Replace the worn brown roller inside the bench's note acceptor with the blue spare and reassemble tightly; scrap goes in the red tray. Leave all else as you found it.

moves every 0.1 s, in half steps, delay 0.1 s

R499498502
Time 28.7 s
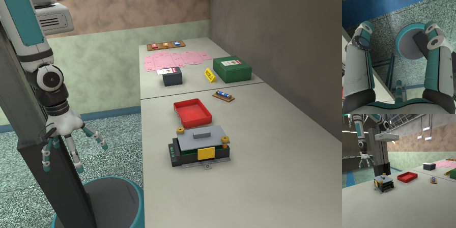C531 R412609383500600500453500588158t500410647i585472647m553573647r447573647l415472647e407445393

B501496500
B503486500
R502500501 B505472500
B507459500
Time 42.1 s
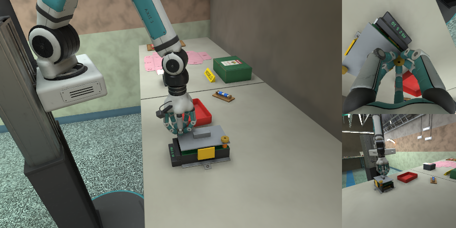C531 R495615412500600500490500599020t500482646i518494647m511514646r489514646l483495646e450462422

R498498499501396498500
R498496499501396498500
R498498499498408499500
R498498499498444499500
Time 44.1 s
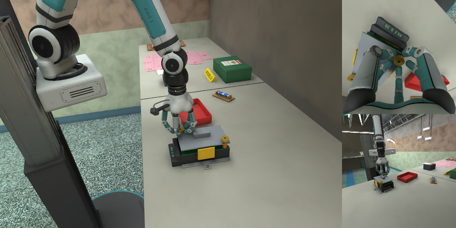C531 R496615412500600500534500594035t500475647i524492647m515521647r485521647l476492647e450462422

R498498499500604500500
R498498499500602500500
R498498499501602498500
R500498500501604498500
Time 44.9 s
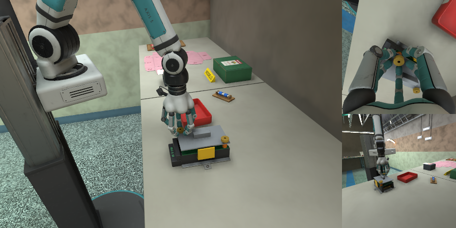C531 R495615412500600500591500458035t500474647i524492647m515521647r485521647l476492647e450462422

R500498500501604498500
R498498499501604498500
R498498499500604500500
R498498499500602500500
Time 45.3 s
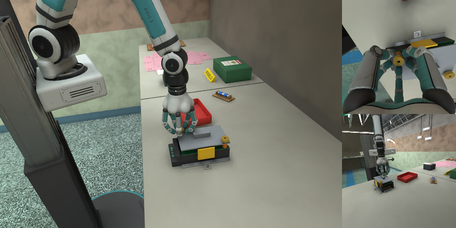C531 R496615412500600500544500410035t500474647i524492647m515521647r485521647l476492647e450462422

R498498499500602500500
R497498501500604500500
R498498499500604500500
R498498499500604500500
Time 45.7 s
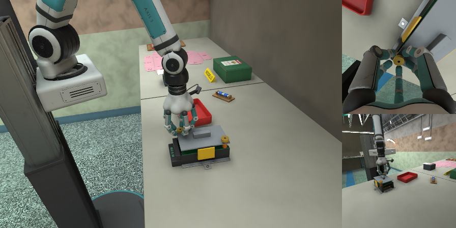C531 R495615412500600500469500405035t500474647i524492647m515521647r485521647l476492647e450462422

R498498499500604500500
R500498500500604500500
R500498500500604500500
R497500501498602499500
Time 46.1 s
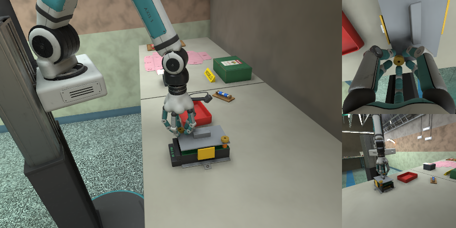C531 R496615412500600500411500455035t500474647i524492647m515521647r485521647l476492647e450462422

R497500501498576499500
R498498499500534500500
R498498499500508500500
hold
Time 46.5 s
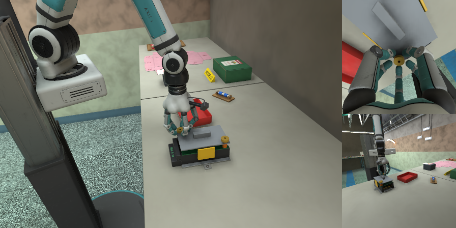C531 R495615412500600500400500497035t500474647i524492647m515521647r485521647l476492647e450462422

hold
Rt500501500i499500500r501499500
Rt500504500i496501500m498497500r503496500l504501500
Rt500506500i495502500m496494500r503495500l505501500
Ri495502500m497496500r503495500
Rt500506500i495502500m497495500r504495500l505502500
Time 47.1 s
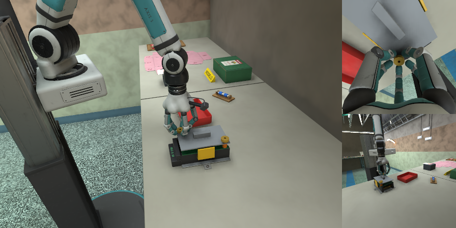C531 R495615412500600500400500497027t500479647i521493647m513518647r487517647l479493647e450462422

Rt500505500i495502500m500499500r503496500l505502500
Rt500502499i498501499m499498499r502498499l502501499
Rt500505497i493502496m495493496r505493495l507502496
Rt500509494i488504492m491488492r508488491l512504492
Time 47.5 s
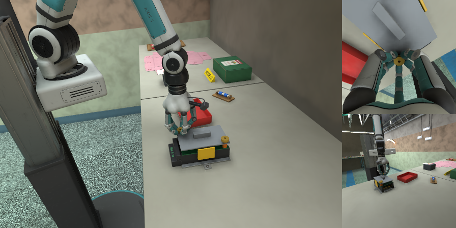C531 R496615412500600500400500497024t500481648i518494647m512517647r489516648l481494647e449462422

Rt500511493i485505491m490486490r510486490l514505491
Rt500511494m490487491r509487491l513505492
R498496499501472498500
R498496499501430498500t500510495
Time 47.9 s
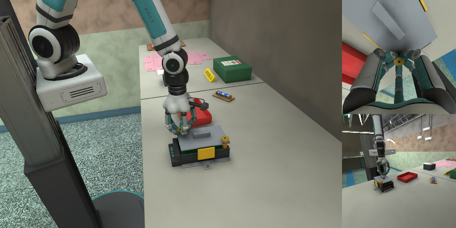C531 R495615412500600500400500495021t500482646i517495646m511515646r489514646l483494646e450462422

R498496499500404500500i486503493m491488492
R500496500500396500500
R500496500500394500500
R498496499500394500500r510488492l512507493
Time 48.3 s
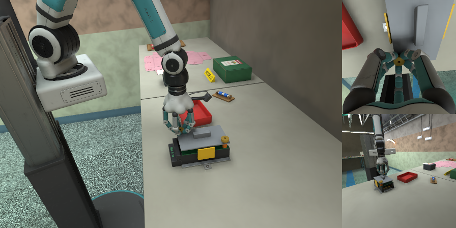C531 R495615412500600500428500431021t500482646i517495646m511515646r489514646l483493646e450462422

R498496499500394500500
R498496499500394500500
R498496499500394500500
R498496499500394500500
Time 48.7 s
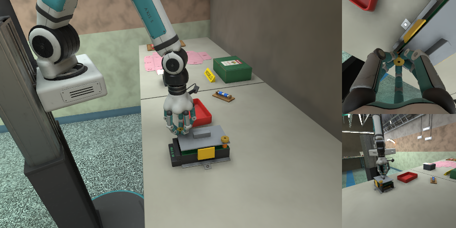C531 R495615412500600500499500400021t500482646i517495646m511515646r489514647l482493646e450462422

R498496499500394500500
R498496499500394500500
R498496499500394500500
R498496499500394500500i486502492r511489491l512508492
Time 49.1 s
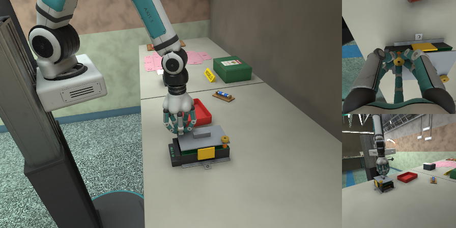C531 R495615412500600500571500429021t500482646i517495646m511515646r489514646l483493646e449462422

R498496499500396500500
R498496499500396500500
R500496500500394500500
R500496500500394500500
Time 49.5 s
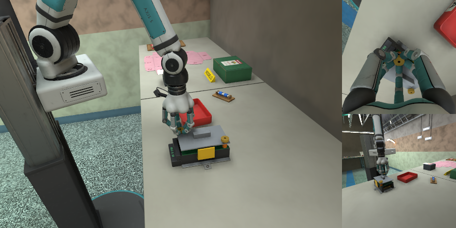C531 R495615412500600500599500510021t500482646i517494646m511515646r490515646l482494646e449462422

R498496499500394500500
R498496499500394500500
R500496500500394500500
R500496500500394500500r509488492l512506493
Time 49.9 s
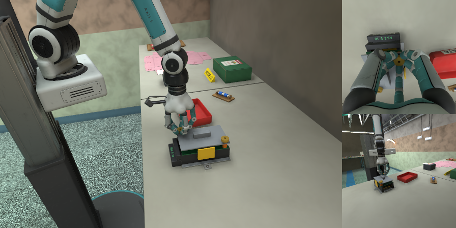C531 R495615412500600500570500571021t500482646i517494646m511515646r490515646l482494646e449462422

R498496499498394499500
R498496499498394499500
R498496499500394500500
R498496499500394500500
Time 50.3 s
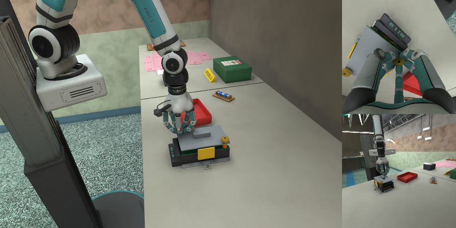C531 R495615412500600500498500600021t500482646i517494646m511515646r490515646l483494646e449462422

R498496499500394500500
R500496500500394500500
R498496499500396500500
R498496499501408498500
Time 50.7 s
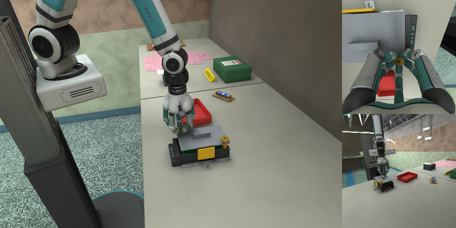C531 R495615412500600500427500569021t500482646i517494646m511515646r490515646l483494646e450462422

R498496499501446498500i487504493r509487492
hold
R500496500500498500500
hold
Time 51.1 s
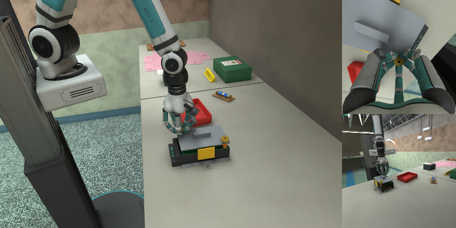C531 R495615412500600500409500541021t500482646i517495646m511515646r489515646l482494646e449462422

R498496499500502500500t500507497i491502496m494492495r506492495l508504496
R498496499500504500500t500502499i498500499m498498499r502498499l502501499
R498496499500506500500t500499500i501500500m500501500r500501500l499500500
R498498499500512500500
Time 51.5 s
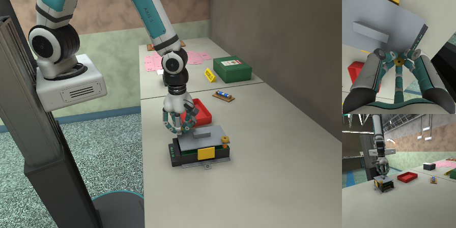C531 R496615412500600500409500542023t500481647i518494646m512516647r489515647l482494646e449462422

R498498499500526500500t500499499m500500499r499500499
R498498499500560500500i501500499m500500499r499500499l499500499
R497498501500590500500t500496500i504499500m502503500r497502500l496498500
R497498501500602500500t500494500i506498500m503504500r496504500l495498500
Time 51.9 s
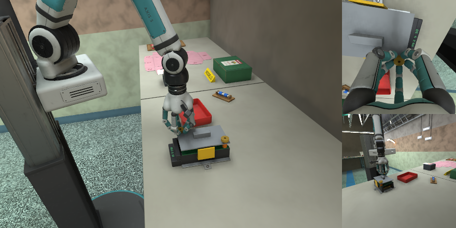C531 R495614412500600500435500576027t500479646i520494646m512517646r487517647l480494646e449461422

R498498499500604500500t500495501i506498501
R498500499500604500500i503499500
R498500499500604500500r500501500l499500501
R500498500500604500500
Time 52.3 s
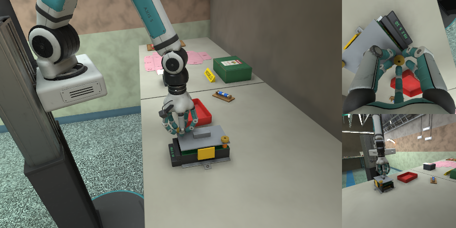C531 R495614412500600500498500600036t500474647i525492646m515521646r484521647l476492646e449461422

R500498500500606500500
R497498501500606500500
R497498501500604500500
R498498499500604500500
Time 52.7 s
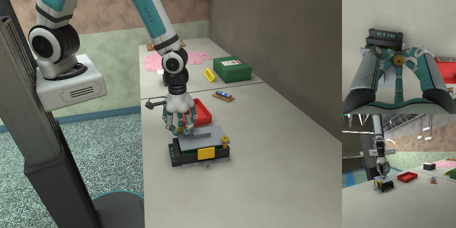C531 R495614412500600500569500572036t500474647i524492646m515521646r485521647l476492647e449462422

R498500499500604500500
R498500499500604500500
R498498499500604500500
R498498499500604500500
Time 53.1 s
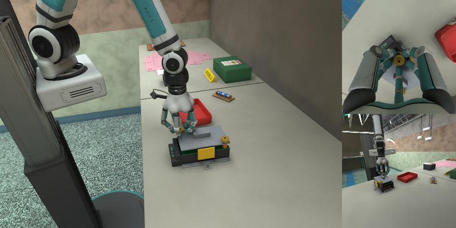C531 R496614412500600500600500502036t500474647i524492646m515521646r485521647l476492647e449462422

R498498499500604500500
R498498499500604500500
R498498499501604498500
R498498499501604498500
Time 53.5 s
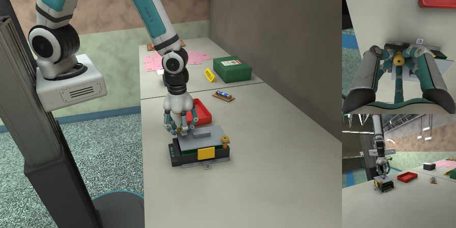C531 R496614412500600500572500431036t500474647i524492646m515521646r485521647l476492647e449462422

R497498501500604500500
R497498501500604500500
R500500500500604500500
R498500499500604500500
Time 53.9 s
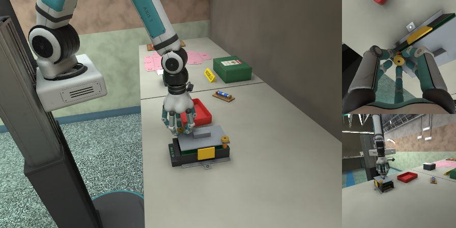C531 R495614412500600500503500400036t500474647i524492646m515521646r485521647l476492647e449461422

R498498499500604500500
R498498499500604500500
R498498499500604500500
R498498499500604500500
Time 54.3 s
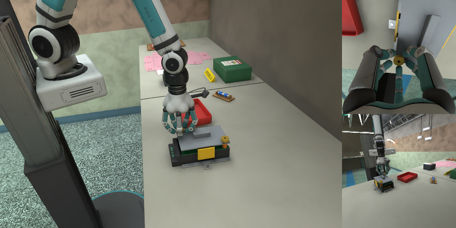C531 R496614412500600500424500434036t500474647i524492646m515521646r485521647l476492647e449461422

R497498501500604500500
R497500501500602500500
R500500500500570500500
R500498500500528500500
